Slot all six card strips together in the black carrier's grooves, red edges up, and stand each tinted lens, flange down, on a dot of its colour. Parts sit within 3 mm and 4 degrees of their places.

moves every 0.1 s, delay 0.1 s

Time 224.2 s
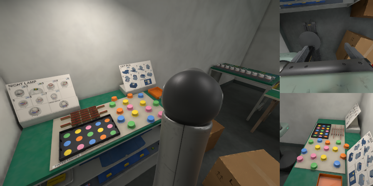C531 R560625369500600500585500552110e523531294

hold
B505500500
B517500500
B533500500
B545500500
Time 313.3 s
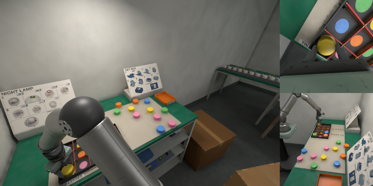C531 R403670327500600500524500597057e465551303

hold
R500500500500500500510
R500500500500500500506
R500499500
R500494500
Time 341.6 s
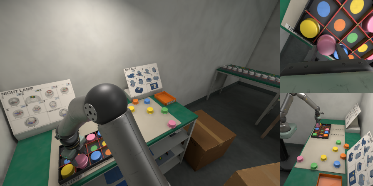C531 R419662337500600500524500597057e479544307

R500516501
R500515501
R500512500
R499507500
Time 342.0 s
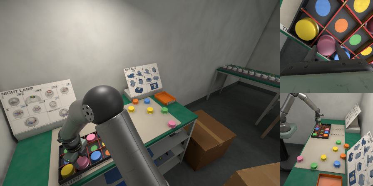C531 R419669337500600500524500597057e476547309

R500503500
hold
hold
R500500500500500500510
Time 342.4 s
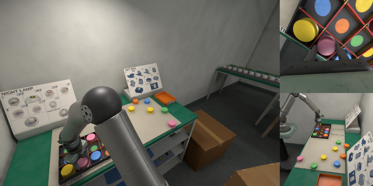C531 R419670337500600500524500597057e476547309

R500500500500500500506
hold
hold
R500497500
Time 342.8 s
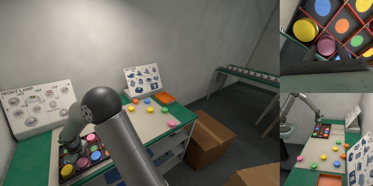C531 R419670337500600500524500597063e476547309

R500492500
R502485502
R507479504
R517481509
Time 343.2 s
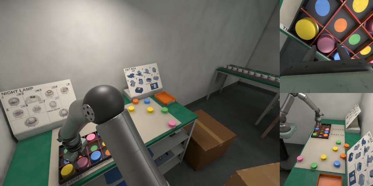C531 R419665337500600500524500597063e478545308

R530489515
R539497521500500500517
R544499524
R547500524
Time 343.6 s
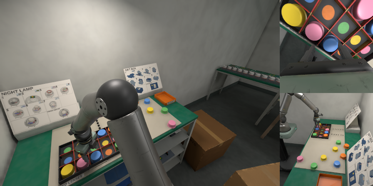C531 R436661346500600500524500597080e490540307

R548500524
R547500525
R547500525
R547500525
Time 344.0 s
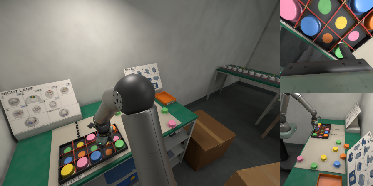C531 R455661356499600500524500597080e497538308

R547500524
R547500525
R547500525
R547500525
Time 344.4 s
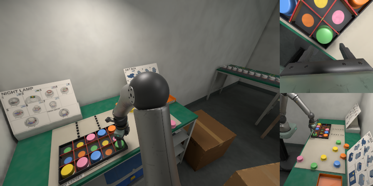C531 R476661367499600500524500597080e506538311

R547500524
R547500524
R547500525
R547500525
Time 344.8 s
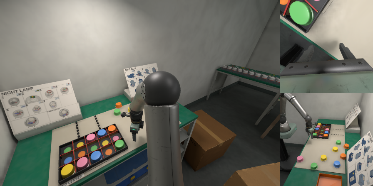C531 R500661380499600500524500597080e516539316

R547500525
R547500525
R547501524
R547500524
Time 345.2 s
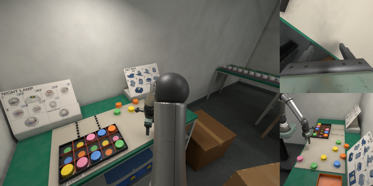C531 R521661391499600500524500597080e524543322

R547500525
R547500525
R547500525
R547500524
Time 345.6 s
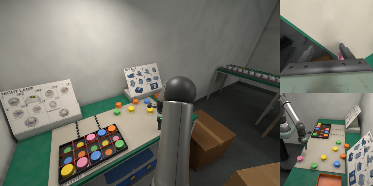C531 R539661400499600500524500597080e531547327

R545501523
R540503521
R534506518
R524508513
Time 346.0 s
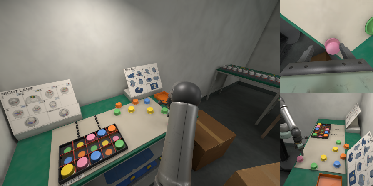C531 R560662411499600500524500597080e542557336

R515507508
R507504504
R503501502
hold
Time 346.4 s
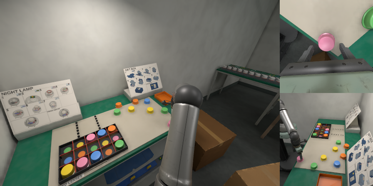C531 R564664414500600500524500597080e544560338

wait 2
R499506500
R499513500
R500515499
R500513499
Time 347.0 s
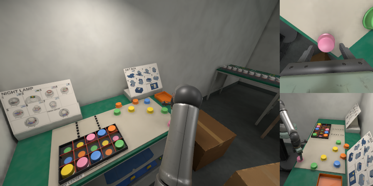C531 R564668414500600500524500597080e544562339

R500508500
R500504501
hold
hold
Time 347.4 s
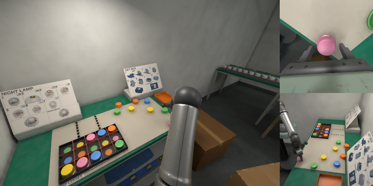C531 R564671414500600500524500597080e545563340

R500500500500500500473
hold
hold
hold
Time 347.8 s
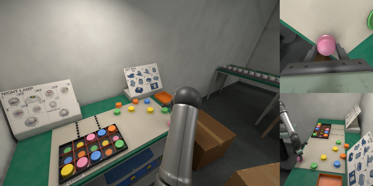C531 R564671414500600500524500597058e545563340

hold
R500500500500500500492
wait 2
R500493500
R500484500
R497474499
R492469498
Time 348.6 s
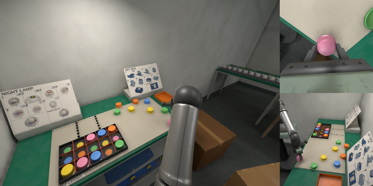C531 R564664413500600500524500597058e544560338

R481475494
R470486491
R459494488
R453498486
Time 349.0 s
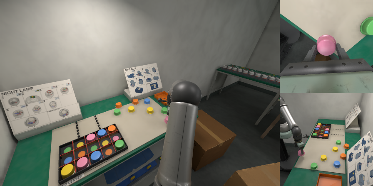C531 R554657410500600500524500597058e539555334

R450500486
R450500486
R450500485
R450500485
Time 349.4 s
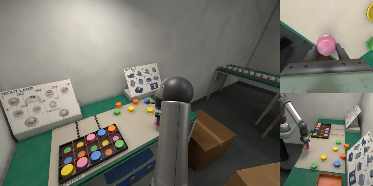C531 R532657404500600500524500597058e530549329

R450500486
R449500486
R449500485
R450500485
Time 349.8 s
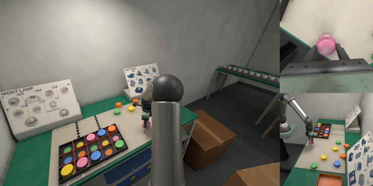C531 R506657396500600500524500597058e518544325

R450500486
R450500486
R450500486
R450500485
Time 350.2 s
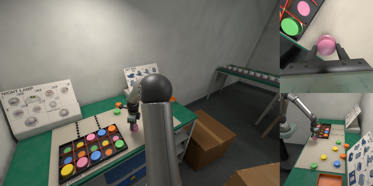C531 R486657391500600500524500597058e511544323

R451501485
R454501487
R461505489
R469509491
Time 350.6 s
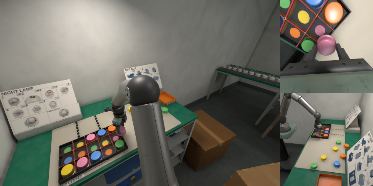C531 R463658384500600500524500597058e500545322

R479509494
R488506496
R495503499
hold
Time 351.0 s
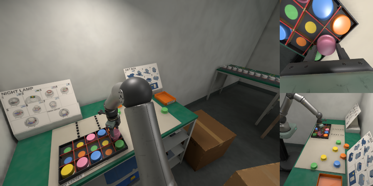C531 R457661382500600500524500597058e497546323

hold
hold
R500504500
R500509500
R500514500
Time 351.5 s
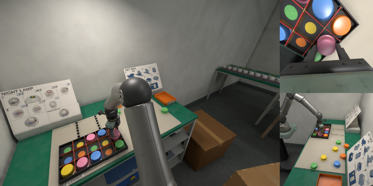C531 R457663382500600500524500597058e496547324

R500517500
R500515500
R500511499
R500507499
